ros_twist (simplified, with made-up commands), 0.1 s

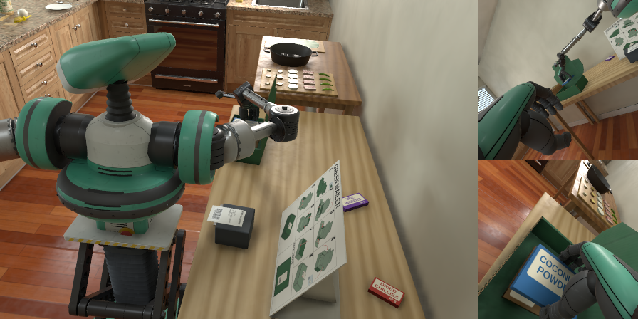R 644 -293 128, -2 -8 -100, 99 -13 -1, 79, tips 14 -3 124, 20 91 126, 4 92 126, -13 91 122, -27 89 109. L 288 358 167, 27 -59 -76, -31 70 -65, 39, tips 15 -20 124, 21 -74 125, 4 -74 125, -13 -74 121, -27 -77 110. Base. Camera -782 -350 935, 82 4 -57, 9 -99 5

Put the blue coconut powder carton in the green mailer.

right_twist: {linear: {x: 0.041, y: -0.013, z: -0.008}, angular: {x: 0.00, y: 0.00, z: 0.00}}
right_gripper: {position: 0.065}
right_thumb: {thumb_x: 0.000, thumb_y: 0.000, thumb_z: 0.000}
right_index: {index_x: 0.000, index_y: 0.000, index_z: 0.000}
right_middle: {middle_x: 0.000, middle_y: 0.000, middle_z: 0.000}
right_ring: {ring_x: 0.000, ring_y: 0.000, ring_z: 0.000}
right_little: {little_x: 0.000, little_y: 0.000, little_z: 0.000}
left_twist: {linear: {x: 0.000, y: 0.000, z: 0.000}, angular: {x: 0.00, y: 0.00, z: 0.00}}
left_gripper: {position: 0.039}
left_thumb: {thumb_x: 0.000, thumb_y: 0.000, thumb_z: 0.000}
left_index: {index_x: 0.000, index_y: 0.000, index_z: 0.000}
left_middle: {middle_x: 0.000, middle_y: 0.000, middle_z: 0.000}
left_ring: {ring_x: 0.000, ring_y: 0.000, ring_z: 0.000}
left_little: {little_x: 0.000, little_y: 0.000, little_z: 0.000}
cmd_vel: {linear: {x: 0.000, y: 0.000}, angular: {z: 0.00}}
